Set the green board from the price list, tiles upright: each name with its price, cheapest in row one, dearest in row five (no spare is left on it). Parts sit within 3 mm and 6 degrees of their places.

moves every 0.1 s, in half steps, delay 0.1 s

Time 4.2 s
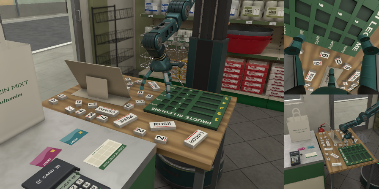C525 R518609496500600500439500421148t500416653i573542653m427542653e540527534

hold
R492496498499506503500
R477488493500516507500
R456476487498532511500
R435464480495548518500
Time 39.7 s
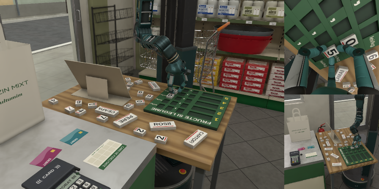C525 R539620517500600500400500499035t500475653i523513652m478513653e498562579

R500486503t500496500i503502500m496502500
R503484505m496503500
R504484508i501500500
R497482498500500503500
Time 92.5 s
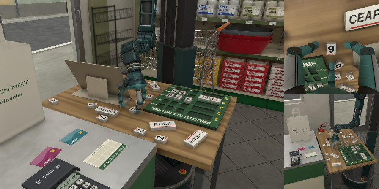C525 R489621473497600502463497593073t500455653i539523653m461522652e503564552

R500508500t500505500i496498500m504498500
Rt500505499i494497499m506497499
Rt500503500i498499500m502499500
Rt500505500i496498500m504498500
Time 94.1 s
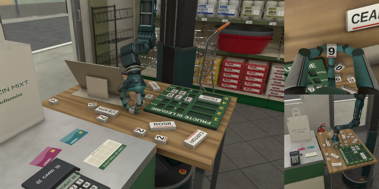C525 R489623473498600502463497593033t500476653i521512653m477513653e503564551

Ri495497498m502499499
Rt500503500i496498498m503498499
R500498500
R500484500502500501500
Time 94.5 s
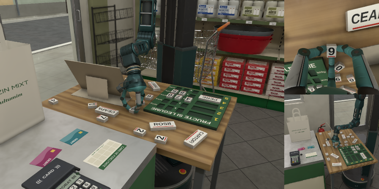C525 R489623473498600502463497593032t500476652i521512653m478513653e503564551

R504466501500500503500
R523456506496498502500
R546458513493494499500
R571468520495490496500
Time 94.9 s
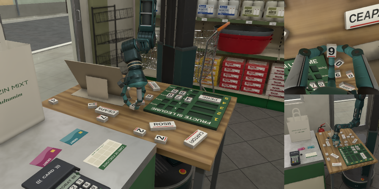C525 R491617473497600501463498593032t500476653i521512653m478513653e503564553

R590480525498486496500
R596494527501482496500
R590502525502482497500
R568510518502486497500
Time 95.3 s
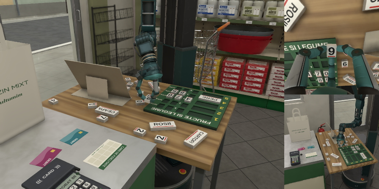C525 R509612478498600498454501589032t500476653i521512653m478513653e505564560

R544516512502492497500
R521518506
R506514502
R500510500500500500500
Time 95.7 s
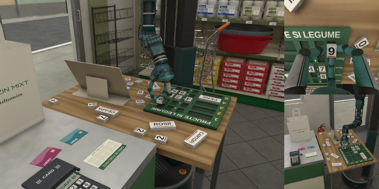C525 R519615481500600500448500585032t500476653i521512653m478513653e505564561

hold
R500502500
hold
hold
R498508499500498500500
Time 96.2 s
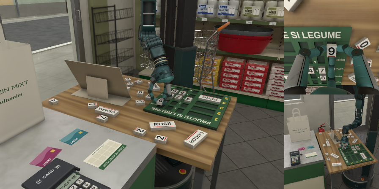C525 R519616481500600500448500585032t500476653i521512653m478513653e505564562

R497516500500496500500
R497518500
R499516502500498500500
R500510500
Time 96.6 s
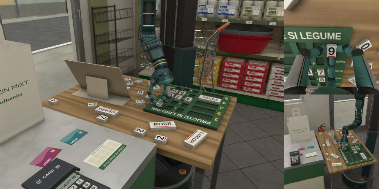C525 R519619481500600500446500584032t500476653i521512653m478513653e505564562

hold
hold
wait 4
Rt500500499i499500500m500500499
Rt500499500m501500500
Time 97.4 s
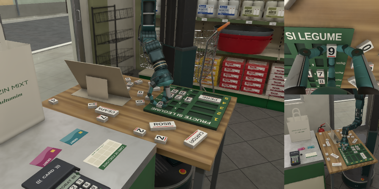C525 R519620481500600500446500584032t500476653i521512653m478513653e505564562

Ri501500500m499500500
R500498500t500499500i502501500m498501500
R497484498500502500500t500498500i502501500m498501500
R488468493498504499500t500497500i503502500m497502500
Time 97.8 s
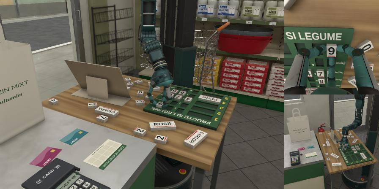C525 R519620481500600500446500584036t500474653i522513653m477513652e505564562

R460466479497512500500t500495500i504502500m496502500
R430474466499522502500m498501500
R405484456499528502500
R391494447500530503500
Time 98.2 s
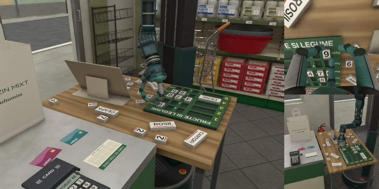C525 R508613475500600499456501590044t500469653i526515653m474515653e505564559

R385500445502530504500
R384502447502530504500
R383502451500528503500
R382504453500528503500
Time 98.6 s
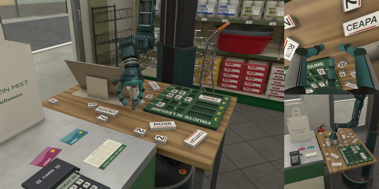C525 R484613464498600500477499597045t500469653i526515653m474515653e501563546

R387504457500526500500
R396506461498524499500
R423508472498518499500
R452512483498510499500
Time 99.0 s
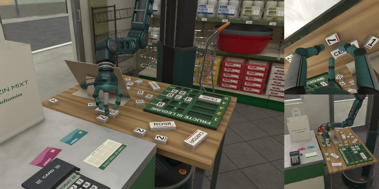C525 R460615455499600500495499600045t500469653i526515653m474515653e492559533

R481512492
R497508498
R502504501500500500500
hold
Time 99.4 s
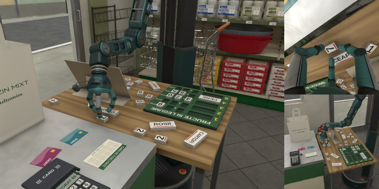C525 R456617454500600500498500600045t500469653i526515653m474515653e488557529

hold
hold
R500512500
R501522498500502500500
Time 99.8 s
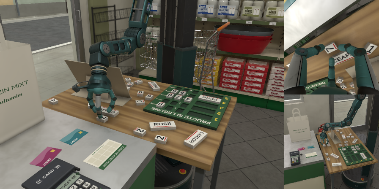C525 R456617454500600500498500600045t500469653i526515653m474515653e488557529

R501524498
R500520500
R500514500
R498508499
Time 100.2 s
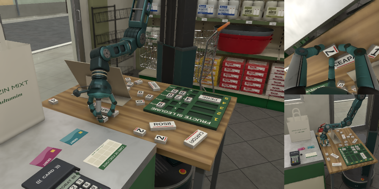C525 R457622454500600500499500600045t500469653i526515653m474515653e488557529

hold
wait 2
Rt500507500i496498500m504498501
hold
Rm504498500
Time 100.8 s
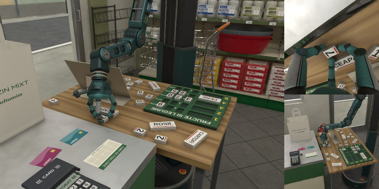C525 R456623454500600500499500600043t500471653i526515653m474515653e488557529

Rm504498499
hold
hold
Rt500502499m504498499
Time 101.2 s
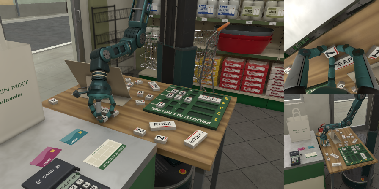C525 R456623454500600500499500600034t500476653i523513653m478513653e488557529

Rm505497499
Rt500503498m506497498
Rt500503498i499499499m506497498
Rt500504498i498499498
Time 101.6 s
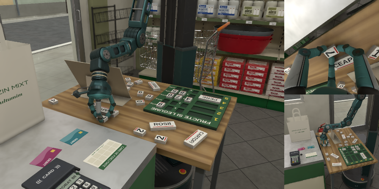C525 R456623454500600500499500600033t500476652i523513653m479512653e488557529

Rt500504499
R500498500i498499499
R500484500
R500468500500496503500
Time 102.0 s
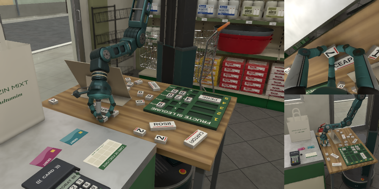C525 R456622454500600500499500600032t500476652i522513652m480512653e488557529

R502468494503476510500
R504474488505454517500
R505476481507438523500
R506474479506430528500
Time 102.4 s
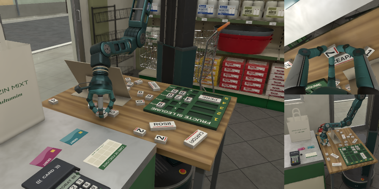C525 R457616453493600501482497598032t500476652i522513652m480512653e488557528

R506476479505432529500
R505480484505438529500
R503486490504454524500
R501490493500472516500
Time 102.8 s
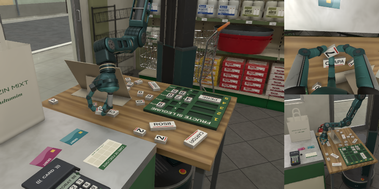C525 R457612448472596497440485578032t500476652i522513652m480512653e490556524

R501496496499486507500
hold
R500500500
hold
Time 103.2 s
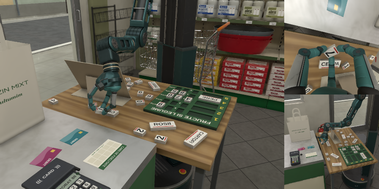C525 R457610447466594493431480569032t500476652i522513652m480512653e490556524

B500500501
B497500510
B491500527
R503500500 B485499545
R507498501 B481499558
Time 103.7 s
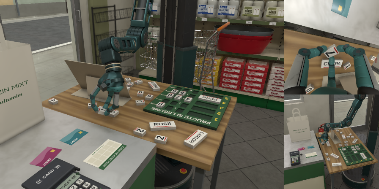C525 R462610446467594492429480567032t500476652i522513652m480512653e493556524

B480499562
B480499559
B483499551
B488500536
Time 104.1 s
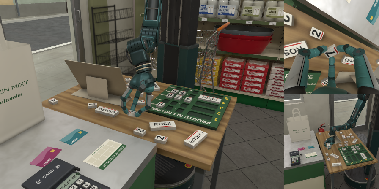C525 R493610443468594487418480553032t500476652i522513652m480512653e508556525

B494500517
B493500504
R494502499 B484500500
B469500500
